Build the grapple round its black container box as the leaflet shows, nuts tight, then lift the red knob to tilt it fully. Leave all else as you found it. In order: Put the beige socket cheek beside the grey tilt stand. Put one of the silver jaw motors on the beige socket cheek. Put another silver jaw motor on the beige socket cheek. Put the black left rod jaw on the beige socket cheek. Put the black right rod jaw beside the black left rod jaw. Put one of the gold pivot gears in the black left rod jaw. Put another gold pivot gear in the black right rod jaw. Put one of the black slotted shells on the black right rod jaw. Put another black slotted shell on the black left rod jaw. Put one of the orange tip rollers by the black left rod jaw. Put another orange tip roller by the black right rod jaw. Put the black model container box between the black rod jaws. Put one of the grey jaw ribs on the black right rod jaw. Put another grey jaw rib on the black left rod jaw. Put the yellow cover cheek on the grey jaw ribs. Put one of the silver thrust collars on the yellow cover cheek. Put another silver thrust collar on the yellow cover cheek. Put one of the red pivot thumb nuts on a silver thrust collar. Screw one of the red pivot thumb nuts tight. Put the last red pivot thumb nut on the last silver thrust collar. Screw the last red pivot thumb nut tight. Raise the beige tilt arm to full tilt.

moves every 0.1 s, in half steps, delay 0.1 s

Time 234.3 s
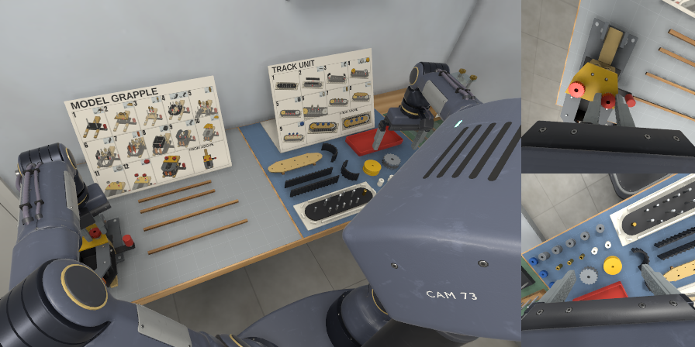C547 R612647418500600500400500494110e608579341 L415655343500600500577500564030e453584276

L500498498500492500500
L502498498500452500500
L502498498500408500500
L502498498500390500500
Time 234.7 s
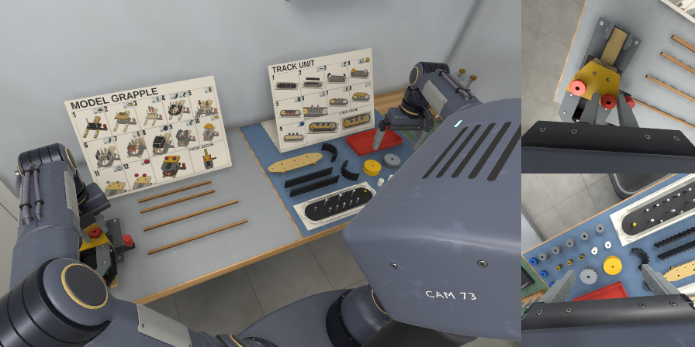C547 R612647418500600500400500494110e608579341 L415655343500600500558500582029e454584276

L500498498500388500500
L500498498500388500500
L500498498500388500500
L502498498500386500500
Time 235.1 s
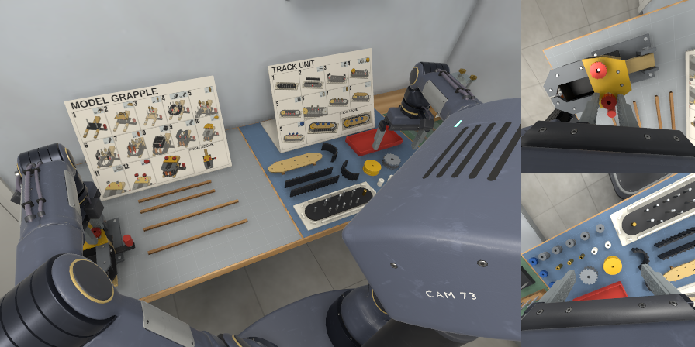C547 R612647418500600500400500494110e608579341 L414655342500600500476500597029e456583277

L502500498500386500500
L500500498500388500500
L500498498500388500500
L500498500500388500500
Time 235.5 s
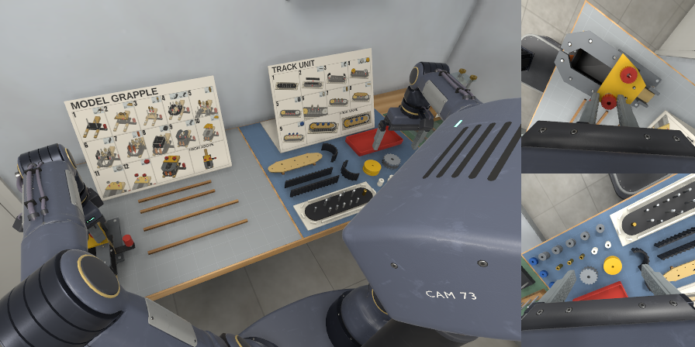C547 R612647418500600500400500494110e608579341 L415655342500600500406500535029e457582278

L500498498500386500500
L500498498500386500500
L502498498500388500500
L502500498500388498500
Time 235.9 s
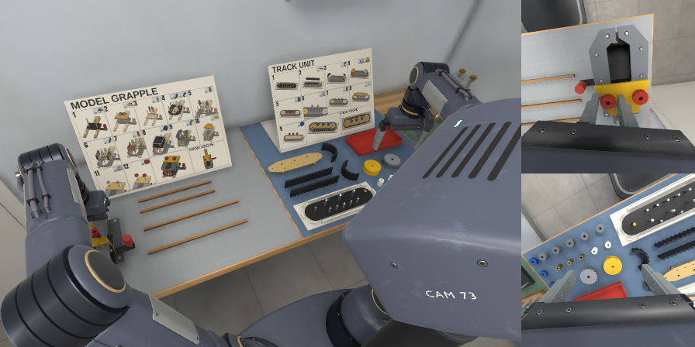C547 R612647418500600500400500494110e608579341 L415655343500600500412500452029e459581279

L500500498500386498500
L500498498500388500500
L500498498500386500500
L500500498500386500500
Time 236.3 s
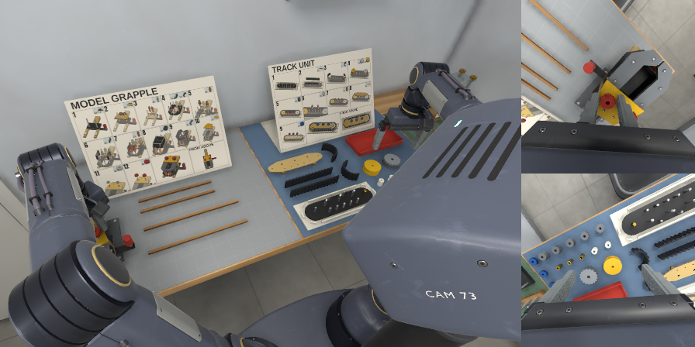C547 R612647418500600500400500494110e608579341 L415655342500600500471500404029e460581280

L500500498500388500500
L502498498500388500500
L502498498500388500500
L500500498500388500500
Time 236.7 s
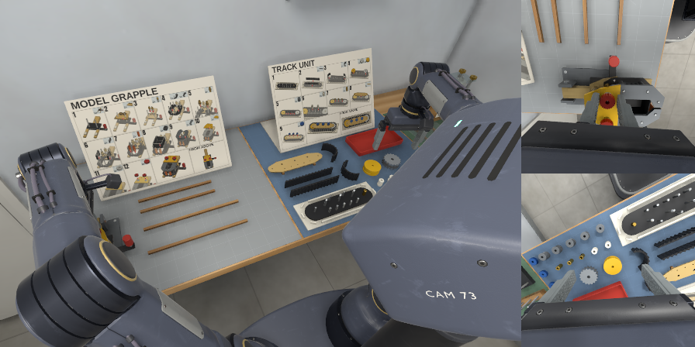C547 R612647418500600500400500494110e608579341 L415655342500600500562500421029e461580281

L500500500500386500500
L500498500500386500500
L500498498500386500500
L500498498500388500500e502500500
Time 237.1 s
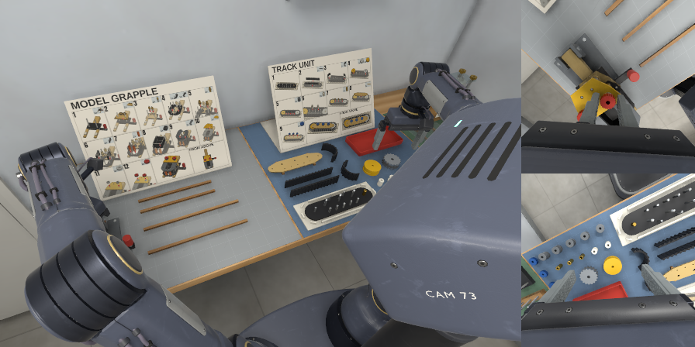C547 R612647418500600500400500494110e608579341 L415655343500600500599500486029e463580283

L502498498500394500471
L500500496500434500500
L500500498502478500500
hold
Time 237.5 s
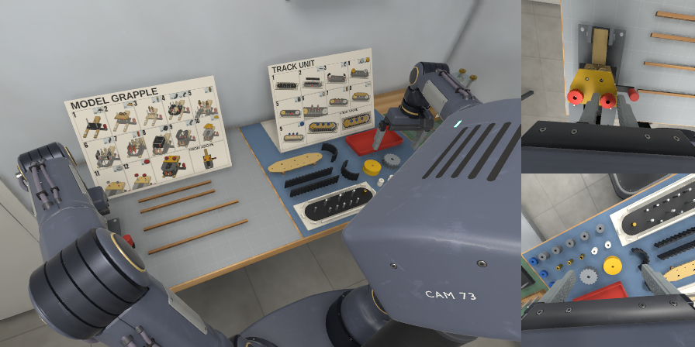C547 R612647418500600500400500494110e608579341 L415655342500600500589500546022e463580283

L500498498500500500500
hold
L500498498500508500500
L500498498500548500500
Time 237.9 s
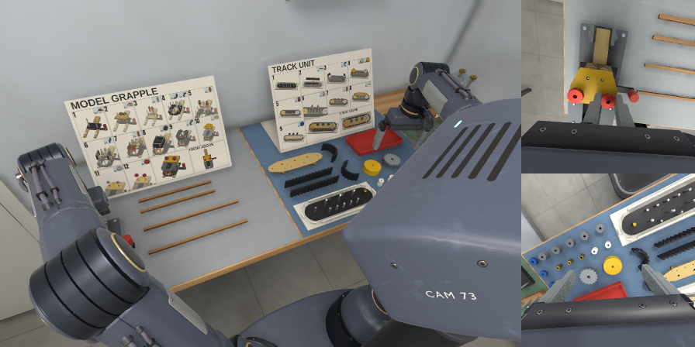C547 R612647418500600500400500494110e608579341 L415655342500600500590500544022e463580283

L500498498500590500500
L500498498500608500500
L502498498500610500500
L502498498502612500500
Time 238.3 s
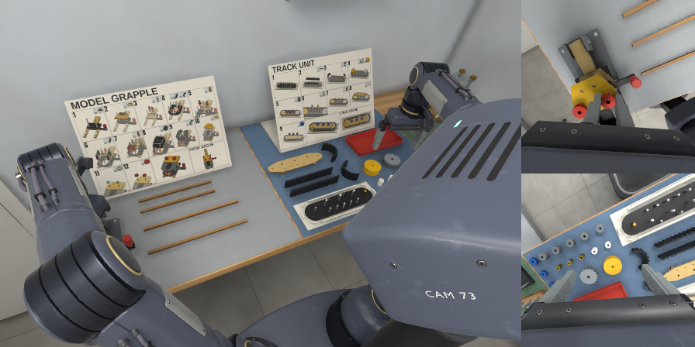C547 R612647418500600500400500494110e608579341 L414655342500600500596500471022e462580282

L502498498502616500500
L502498498500612500500
L502498498500612500500
L502498498500612500500
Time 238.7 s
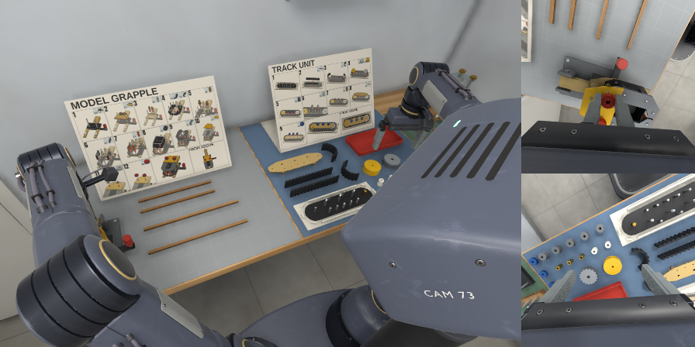C547 R612647418500600500400500494110e608579340 L414655343500600500530500404022e460581281

L504498498500614500500
L504498496502612500500
L504498496502612500500
L504498496500612500500
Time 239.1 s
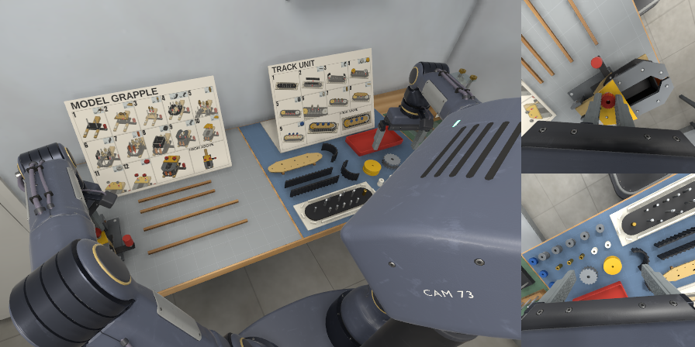C547 R612647418500600500400500494110e608579340 L414655343500600500447500415022e459581280

L502498496500612500500
L502498496500612500500
L503498494500610500500
L503498494500612500500
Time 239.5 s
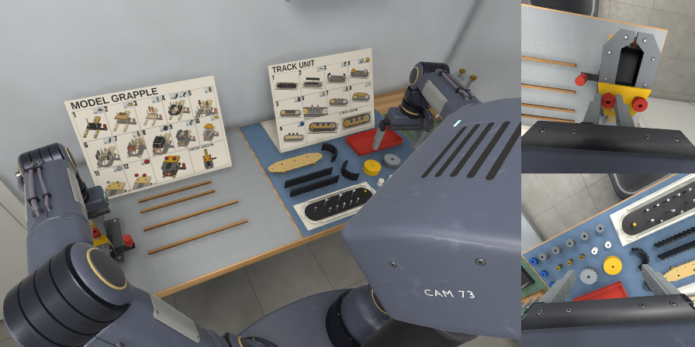C547 R612647418500600500400500494110e608579340 L414655343500600501401500485022e458582279

L503498494500610500500
L503498494500610500500
L501498494500614502500
L501498494500612502500
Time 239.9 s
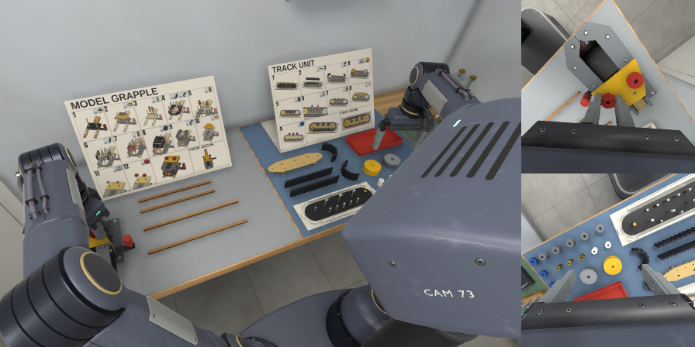C547 R612647418500600500400500494110e608579340 L415655343500600500418500557022e457582278

L500498496500610502500
L500498496500610502500
L500498496500614500500
L500498496500614500500
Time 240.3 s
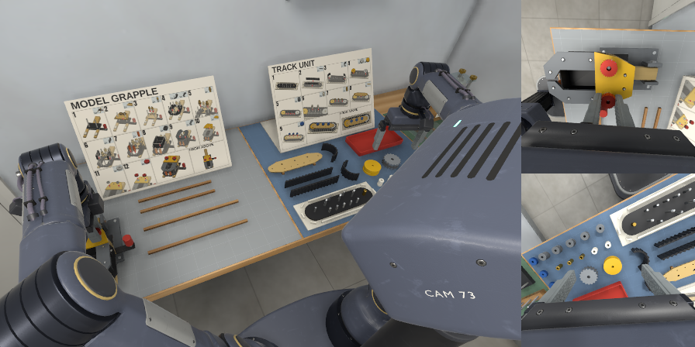C547 R612647418500600500400500494110e608579340 L415655343500600500489500599022e455583277

L500498496500612500500
L500498496502612500500
L500498498502604500500
L500498498500564500500
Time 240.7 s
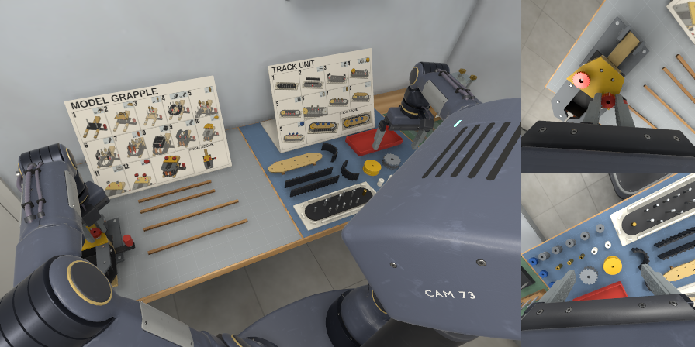C547 R612647418500600500400500494110e608579340 L415655343500600500566500575022e454584276

L500498498500522500500
hold
hold
L500498498500500500510
L500498498500500500507
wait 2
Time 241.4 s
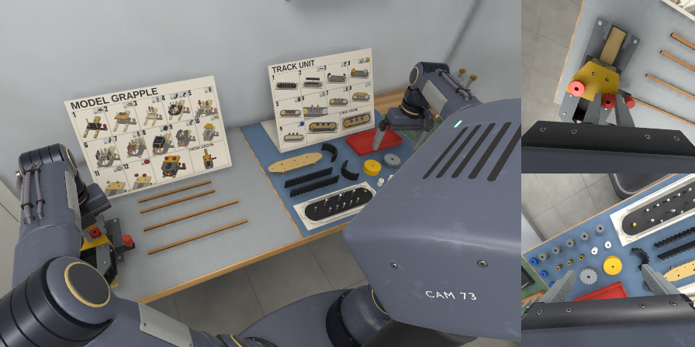C547 R612647418500600500400500494110e608579341 L415655343500600500573500568027e454584276

hold
hold
L500500498500492500500
L500500498500452500500
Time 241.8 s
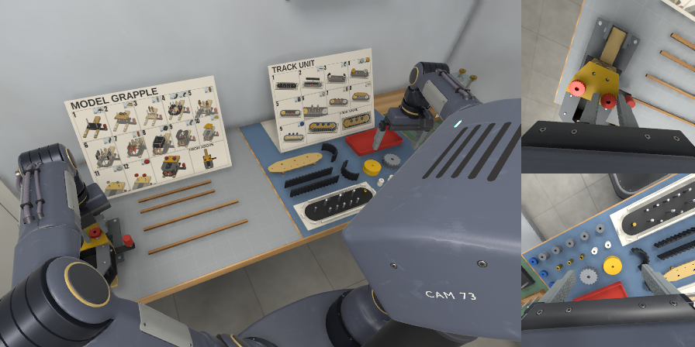C547 R612647418500600500400500494110e608579341 L415655343500600500573500569029e454584276

L502498498500408500500
L502498498500392500500
L500498498500390500500
L500498498500386500500
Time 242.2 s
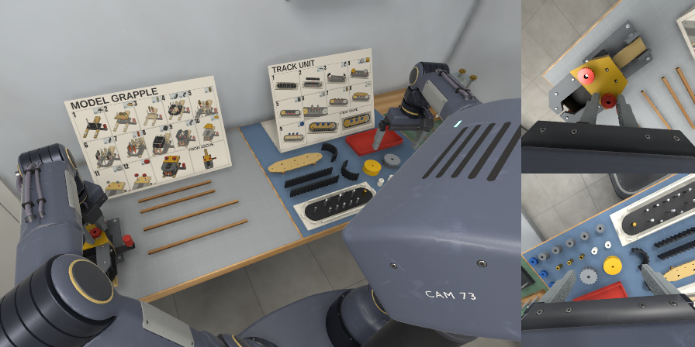C547 R612647418500600500400500494110e608579341 L415655342500600500503500600029e455583277

L500498498500386500500
L500500498500384500500
L502500498500388500500
L502498498500386500500
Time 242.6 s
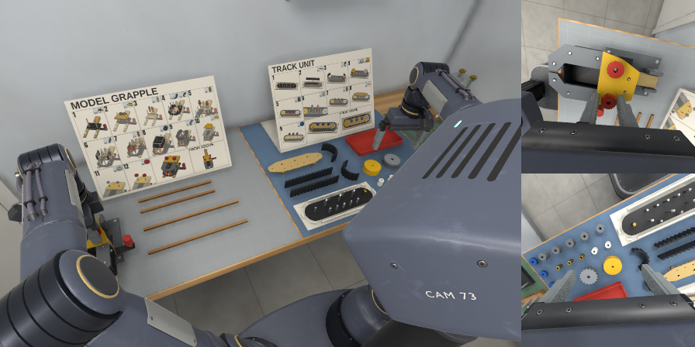C547 R612647418500600500400500494110e608579341 L415655342500600500425500567029e457582278

L500498498500388500500e500500502
L500498498500386500500
L500498498500386500500
L502498498500386500500
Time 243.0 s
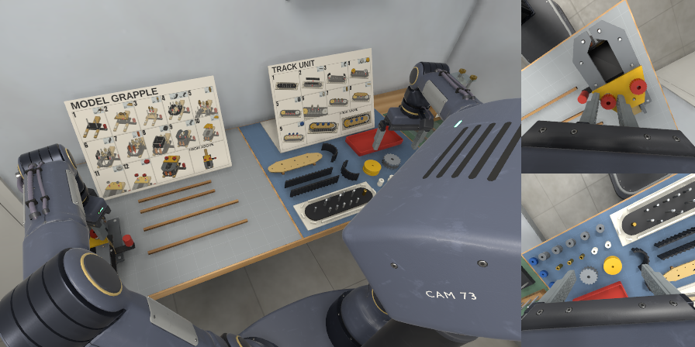C547 R612647418500600500400500494110e608579341 L415655342500600500401500487029e458582278

L500498498500386500500
L500500498500386498500
L500500498500386498500
L500498498500386500500
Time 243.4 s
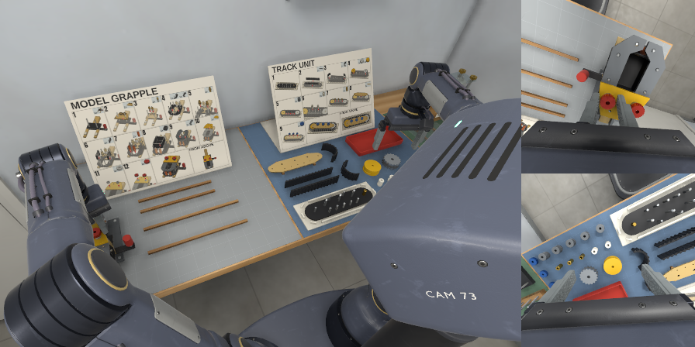C547 R612647418500600500400500494110e608579341 L415655342500600500437500422029e459581280

L500498498500388500500
L502500498500386500500
L502500500500388500500
L500498500500388500500
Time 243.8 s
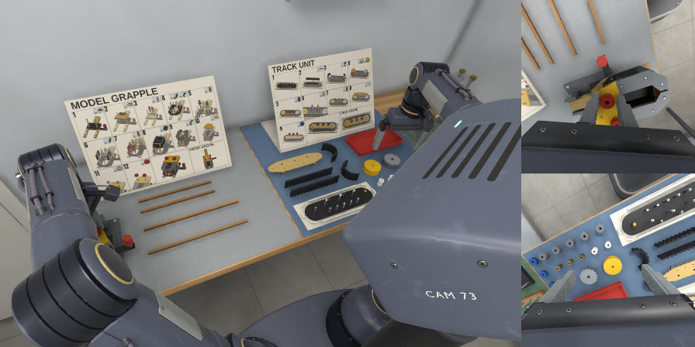C547 R612647418500600500400500494110e608579341 L415655342500600500518500402029e460581281

L500498498500386500500
L500498498500386500500
L502500498500388500500
L500500498500386500500
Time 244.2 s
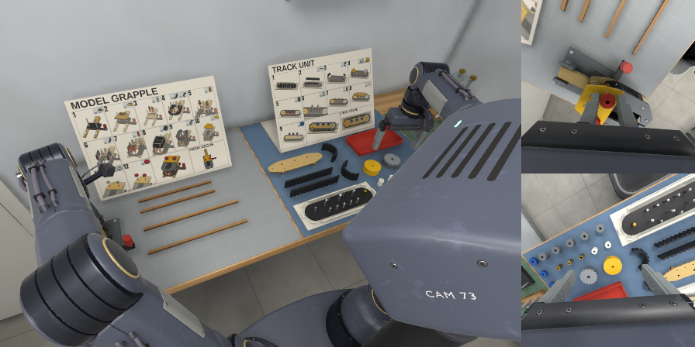C547 R612647418500600500400500494110e608579341 L415655343500600500587500451029e462580282

L500498498500388500500
L500498498500384500500
L500498498500396500471
L500500498500434500500
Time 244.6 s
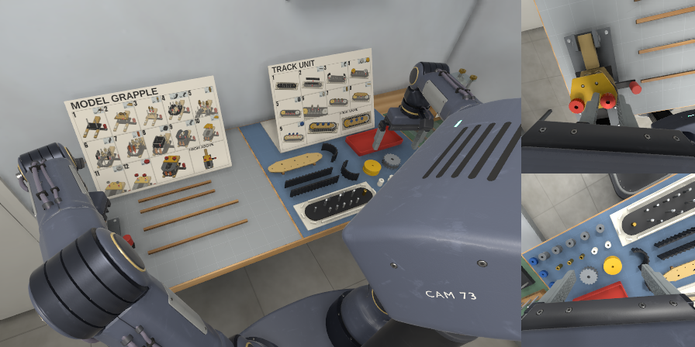C547 R612647418500600500400500494110e608579341 L415655343500600500591500542029e464580284

L500500498500478500500
hold
L500498498500508500500
L500498498500550500500
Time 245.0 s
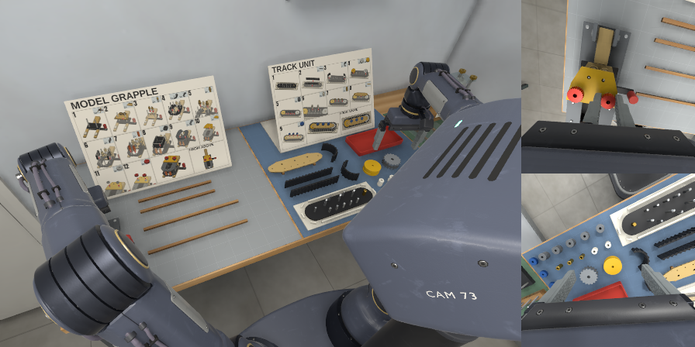C547 R612647418500600500400500494110e608579341 L415655343500600500587500550022e464580284

L500498498502592500500
L500498498502610500500
L502498498502614500500
L502498498500614500500
